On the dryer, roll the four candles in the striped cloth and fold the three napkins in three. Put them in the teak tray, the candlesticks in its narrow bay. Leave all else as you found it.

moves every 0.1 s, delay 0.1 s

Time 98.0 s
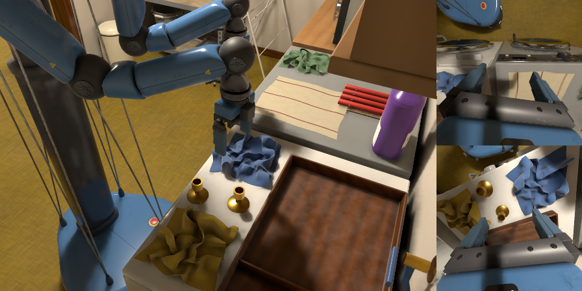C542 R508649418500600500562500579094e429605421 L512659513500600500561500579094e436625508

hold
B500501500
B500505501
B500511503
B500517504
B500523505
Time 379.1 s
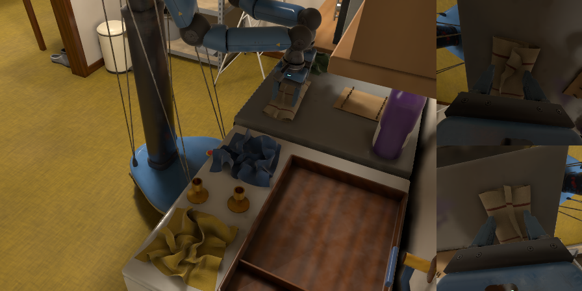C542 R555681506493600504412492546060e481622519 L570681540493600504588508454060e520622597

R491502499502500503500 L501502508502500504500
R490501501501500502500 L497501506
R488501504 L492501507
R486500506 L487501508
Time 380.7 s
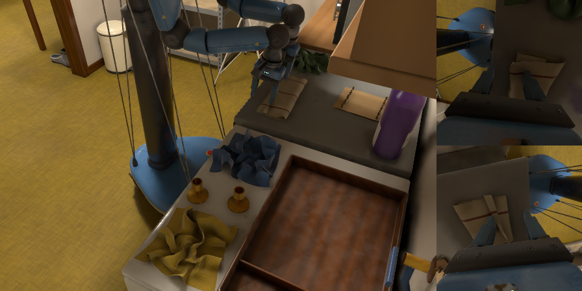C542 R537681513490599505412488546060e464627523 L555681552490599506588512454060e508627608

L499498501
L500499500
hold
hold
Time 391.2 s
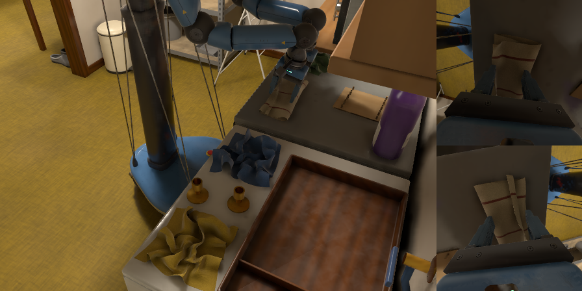C542 R554678511484598508413482545067e484621519 L567678540484598508587518455060e522620593

R500498500
L500499500
hold
hold
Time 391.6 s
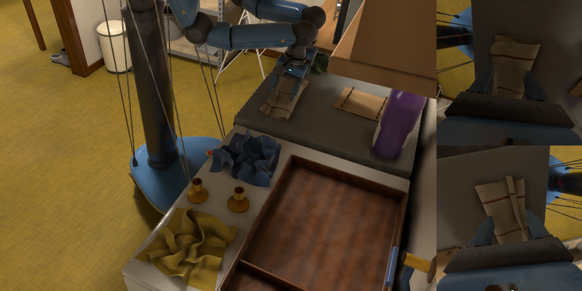C542 R553677511485598508413483545067e484621520 L567677540485598508587517455066e522620594

hold
hold
R497499497500500498527 L501500505499500499528
R494499493499500497500 L503499511498500498500
R492499489498500496500 L504499516498500496500
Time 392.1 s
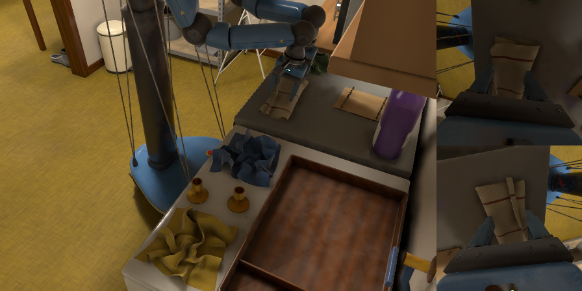C542 R553677510486599508412484545067e483621519 L567677541486599507587516454066e521621594

R490499487497500495500 L505499517498500494500
R490499486496501494500 L506499518497500494500
R491500487497500494500 L507499516496500494500
R493500488497500494500 L507500513497500494500
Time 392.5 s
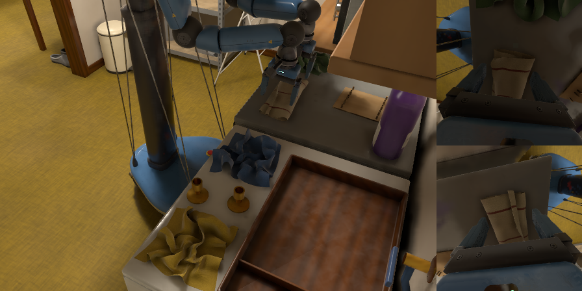C542 R549677505494600503412493546094e475624520 L570677549494600503588507454094e517624601

R495501490497500495500 L507502511498500495500
R497506492498500497500 L507506508499500497500
R498511494 L506510504
R500510496 L504510502
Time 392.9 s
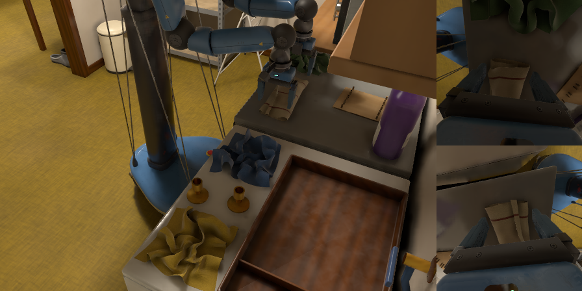C542 R547679501500600500411500546094e469626520 L573679553500600500589500454094e514626606

R501507497 L503508501
hold
R499501500
hold
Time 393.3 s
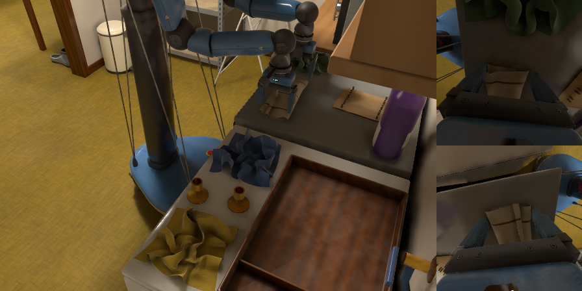C542 R547681499500600500411500546094e469626520 L574681553500600500589501454094e514625606

hold
R500497503500500500497 L500500500
R499495506
R499493509
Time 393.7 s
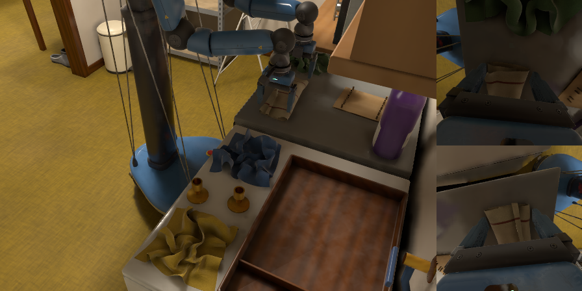C542 R547681500500600500411500546094e469626520 L574681553500600500589500454094e514625606

R499492511500500500496
R500495513
R501498516500500500497
R502500517
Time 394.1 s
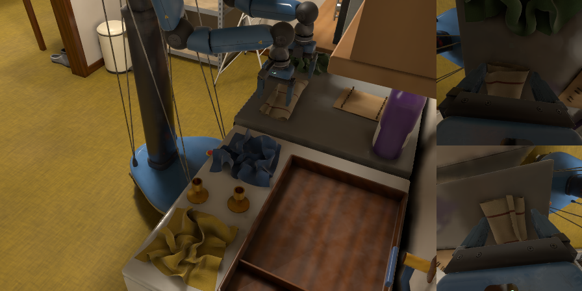C542 R546678506500600500411500546087e468626521 L574681553500600500589500454094e514625606

R503502518500500500497
R503504514
R503504510501500500497
R502507506
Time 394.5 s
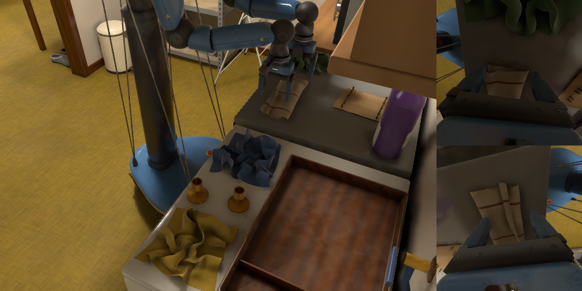C542 R548679512500600500411500546081e468626523 L574681553500600500589500454094e514625606

R501510503500500500497
R500509501
R500507500500500500497
hold
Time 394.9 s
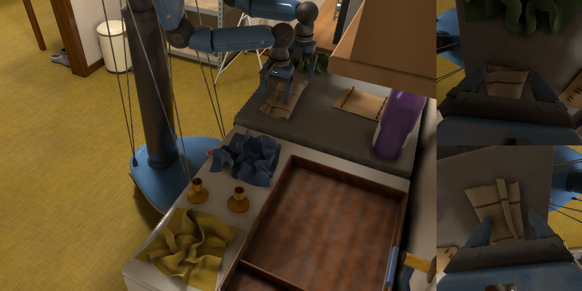C542 R548683513500600500411500546075e469626523 L574681553500600500589500454094e514625606

R500500500500500500497
hold
R500500500500500499497
hold
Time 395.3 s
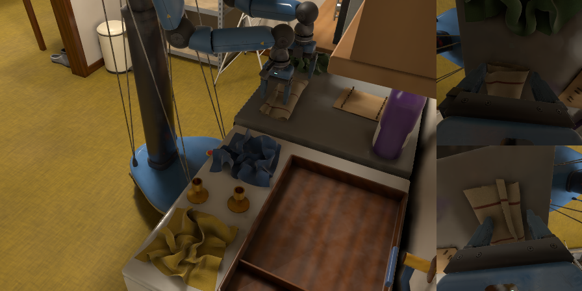C542 R548684513500600500411500546069e469626523 L574681553500600500589500454094e514625606

R500500500500500500497
hold
R500499500500500500497
hold
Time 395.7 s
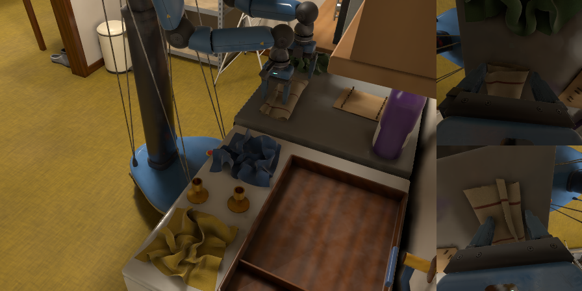C542 R548684513500600500411500546063e469626523 L574681553500600500589500454094e514625606

R500500500500500500497
hold
R499500500500500500497
hold
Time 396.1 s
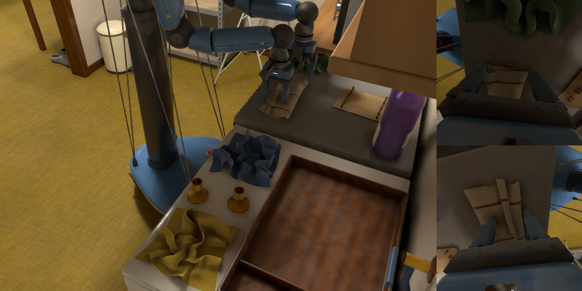C542 R548684513500600500411500546060e469626523 L574681553500600500589500454094e514625606

R498499501500500500497
R498499501
R497500502500500500497
R497500502
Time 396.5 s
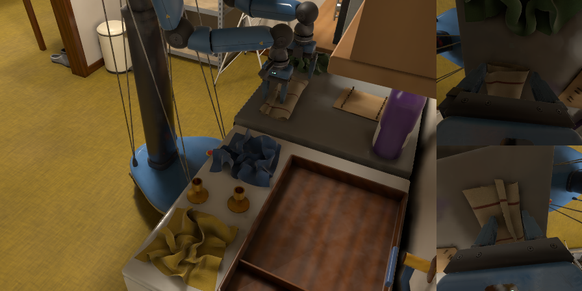C542 R548684514500600500411500546051e468626523 L574681553500600500589500454094e514625606

R497500501500500500497
R497499501
R498499501500500500497
R499500501
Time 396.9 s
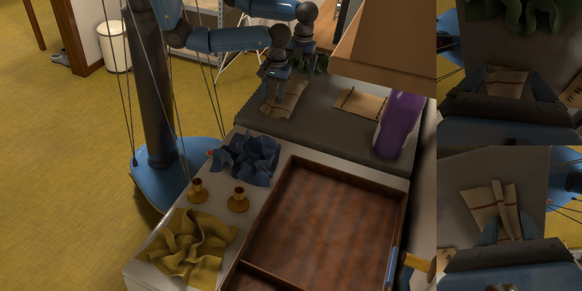C542 R546684514500600500411500546045e467627523 L574681553500600500589500454094e514625606

R499500501500500500497
hold
R500499500500500500497
hold
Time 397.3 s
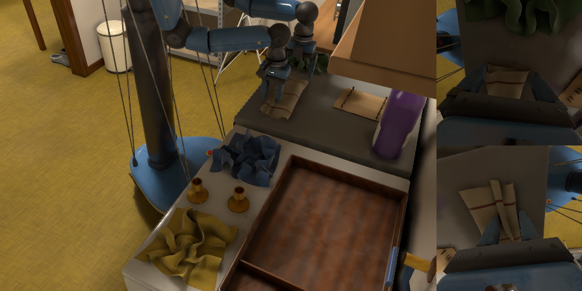C542 R546684515500600500411500546039e466627523 L574681553500600500589500454094e514625606

R500500500500500500497
R500500500
R500500500500500500497
hold
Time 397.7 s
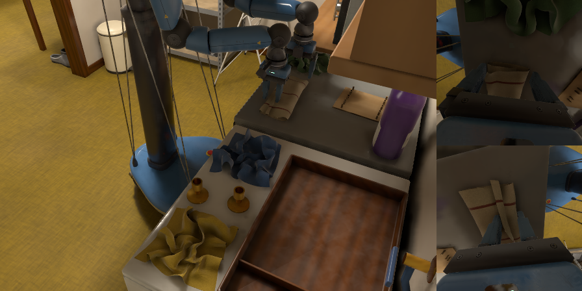C542 R546684515500600500411500546033e466627523 L574681553500600500589500454094e514625606

R500499500500500500497
hold
R500500500500500500497
hold
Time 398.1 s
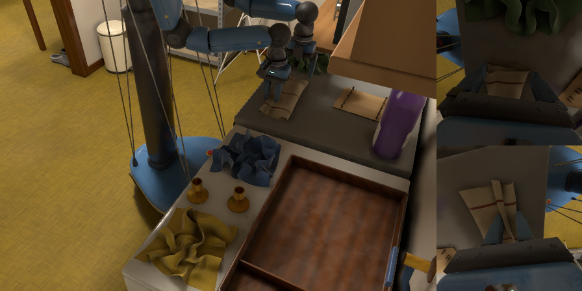C542 R546684515500600500411500546027e466627523 L574681553500600500589500454094e514625606

R500500500500500500497
hold
R500499500500500500497
hold
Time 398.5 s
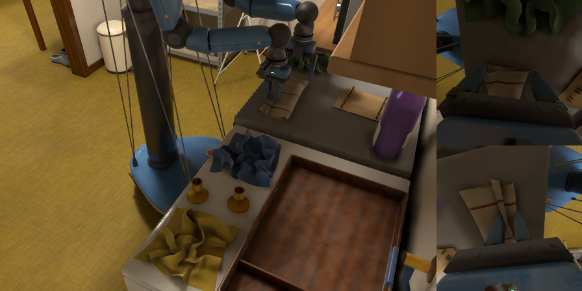C542 R546684515500600500411500546021e466627523 L574681553500600500589500454094e514625606

R500500500500500500497
hold
R500500500500500500497
hold
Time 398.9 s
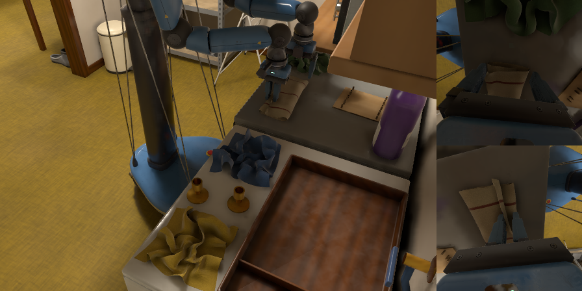C542 R546684515500600500411500546015e467627523 L574681553500600500589500454094e514625606

R499499500500500500497
hold
R500500500500500500497
hold
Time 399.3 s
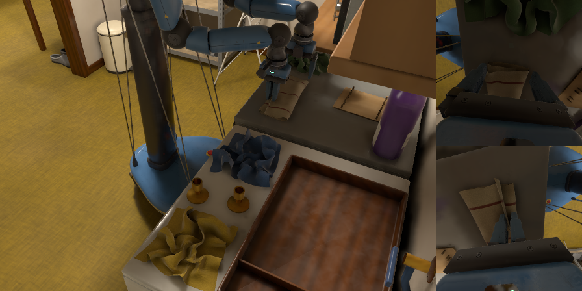C542 R546683514500600500411500546008e466627523 L574681553500600500589500454094e514625606

R500500500500500500497
hold
hold
hold
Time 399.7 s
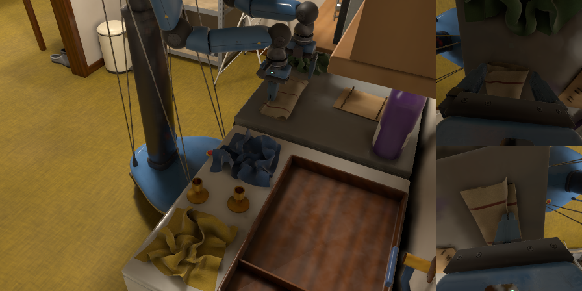C542 R546684514500600500411500546002e466627523 L574681553500600500589500454094e514625606

hold
R498499501500500500534
R497499502
R495499503
R493498504
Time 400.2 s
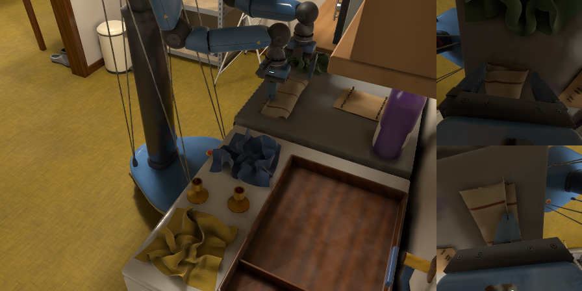C542 R545683515500600500411500546002e466627523 L574681553500600500589500454094e514625606

R491498504
R492498504
R493498504
R494498504
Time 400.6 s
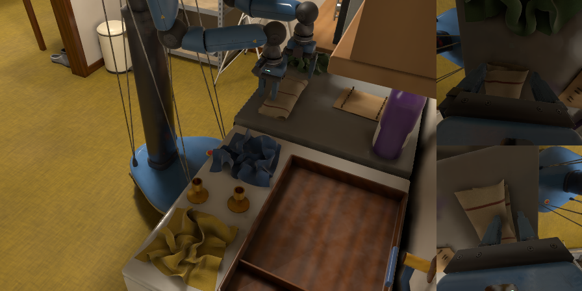C542 R542683516500600500411500546036e463627524 L574681553500600500589500454094e514625606

R495499502
R497499501
hold
hold
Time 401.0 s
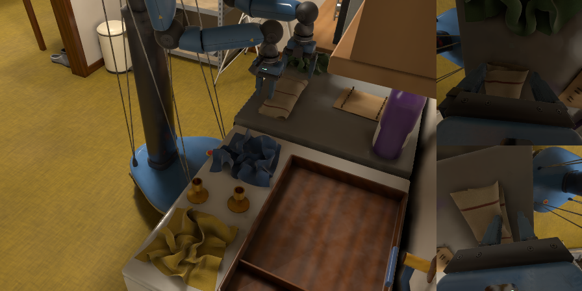C542 R540682518500600500411500546036e460628524 L574681553500600500589500454094e514625606

hold
R499495499500500500540
R499490497500500500540
R499489495500500500540
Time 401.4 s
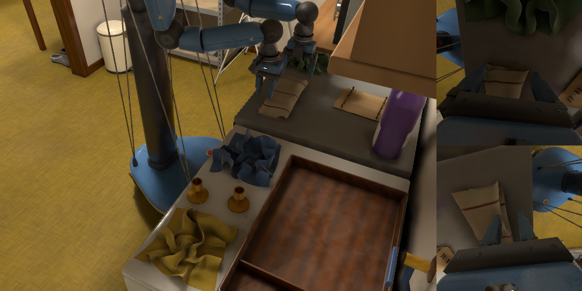C542 R540681517500600500411500546036e460628524 L574681553500600500589500454094e514625606

R499490492500500500540
R501493487500500500539
R504497482
R507499479
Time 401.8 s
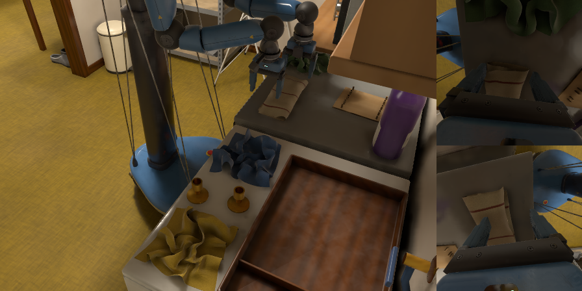C542 R540677513500600500411500546091e461628524 L574681553500600500589500454094e514625606

R509499478
R509500480
R509501483
R507505487
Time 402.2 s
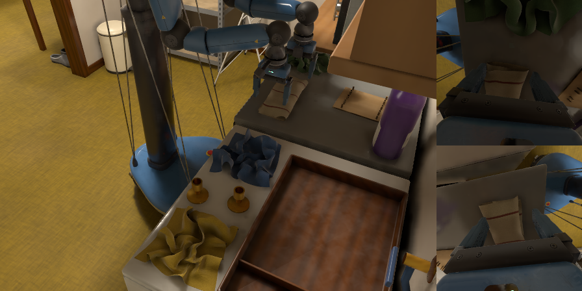C542 R544677504500600500411500546094e465627521 L574681553500600500589500454094e514625606

R505509491
R503510495
R502507498
R501504499
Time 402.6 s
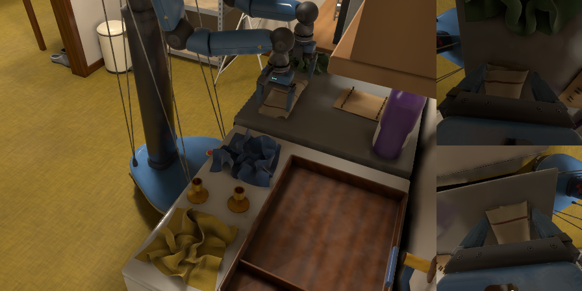C542 R546681500500600500411500546094e468626520 L574681553500600500589500454094e514625606

hold
hold
hold
R500501500 L499501500
R500503501 L498503501
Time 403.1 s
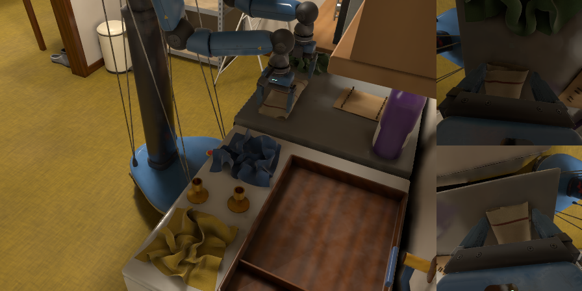C542 R546682500500600500411500546094e469626520 L574681553500600500589500454094e514625606

R500505501 L498506501
R500507500 L498507501
R501508500 L498507500
R501508500 L499508500
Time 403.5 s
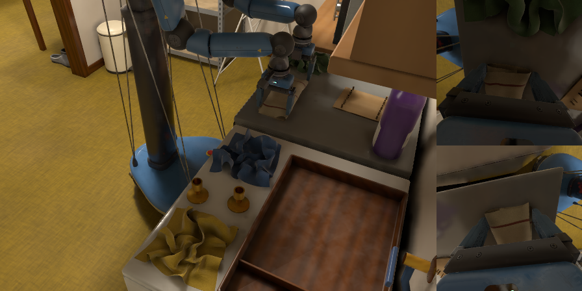C542 R546684500500600500411500546094e469626520 L573684553500600500589501454094e514626606

R500508500 L500509500
R500508500 L500508500
R500507500 L500507500
R500506500 L499506500
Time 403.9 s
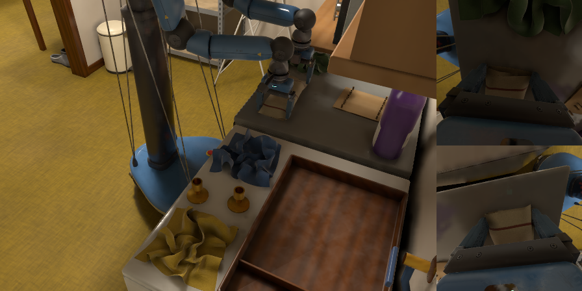C542 R546688500500600500411500546094e469626520 L573688553500600500589500454094e514626606

R500505500 L500505500
R499503500 L500503500
hold
R500501500
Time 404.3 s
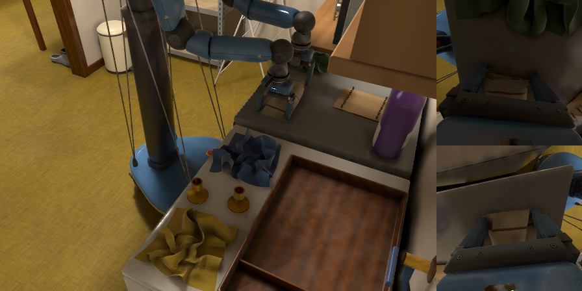C542 R546690500500600500411500546094e469626520 L573690553500600500589500454094e514626606

hold
hold
R500501500500500500496 L500501500500500500496
hold
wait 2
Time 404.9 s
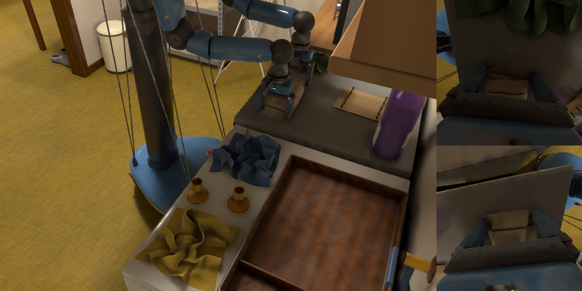C542 R546690500500600500411500546094e469626520 L573690553500600500589500454092e513626606

L500501501500500500496
R500501500500500500496
L500500500501500501496
R500501500500500500496 L500500500
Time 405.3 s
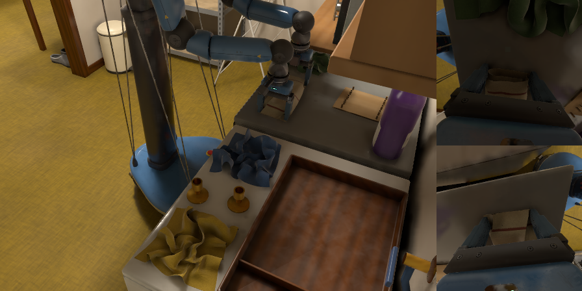C542 R546690500500600500411500546086e469626520 L573690553501600500589499454082e513626607

L500501500500500500496
R499501500500500500496 L500501500500500500500
L500500500500500501496
R500501500500500500496
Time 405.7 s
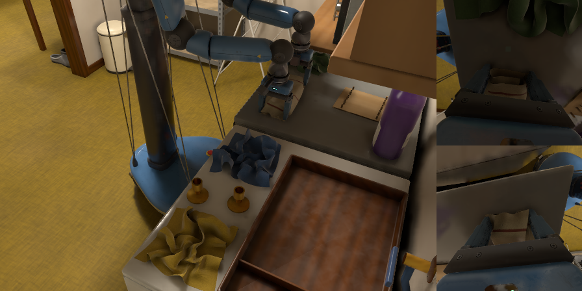C542 R546690500500600500411500546079e469626520 L573690553500600500589500454075e513626607

L500501500501500500496
R500501500500500500496
L499501501500500500496
R500501500500500500496
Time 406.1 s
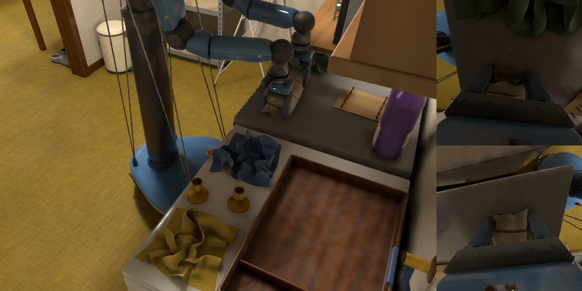C542 R546690500500600500411500546071e469626520 L573690553500600500589500454067e514626606

L500500500500500501496
R500501500500500500496
L500501500501500500496
R499501500500500500496
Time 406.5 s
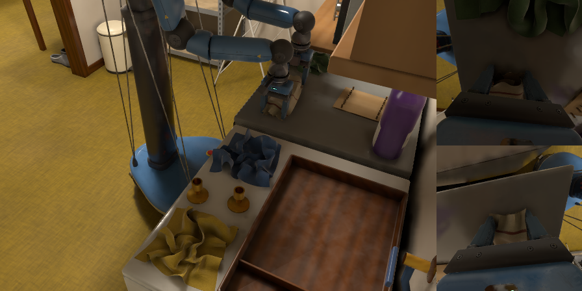C542 R547690500500600500411500546064e469626520 L573690553500600500589500454059e514626606

L500501500500500500496
R500501500500500500496
L500501501500500501496
R500501500500500500496
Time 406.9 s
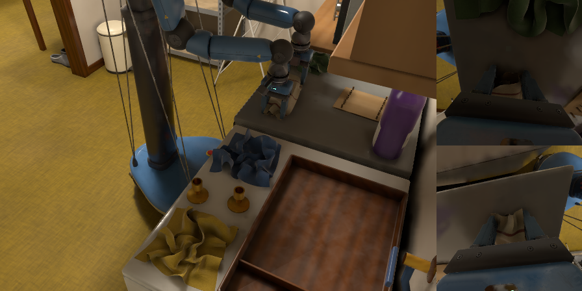C542 R546690500501600500411500546056e469626520 L573690553500600500589500454052e513626606

L500501500501500500497
R500501500500500500496
L499501500500500500497
R500501500500500500497
